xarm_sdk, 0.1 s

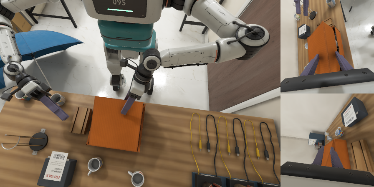R 551 -196 983, 55 77 -33, -15 -30 -94, 27. L 463 48 947, 43 -36 -83, -88 2 -47, 71. Base. Camera 629 123 1559, -35 -2 -94, -11 99 2
right.set_servo_cartesian([550.7, -195.6, 983.4, -109.2, -3.0, -34.7])
right.set_gripper_position(178)
left.set_servo_cartesian([463.0, 48.1, 946.5, -150.3, -17.7, -101.2])
left.set_gripper_position(469)
base.move(0.0, 0.0, 0.0)

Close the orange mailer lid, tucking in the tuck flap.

right.set_servo_cartesian([572.0, -202.2, 966.9, -106.6, -0.1, -43.8])
left.set_servo_cartesian([462.3, 48.7, 938.6, -150.8, -17.5, -101.1])
left.set_gripper_position(502)
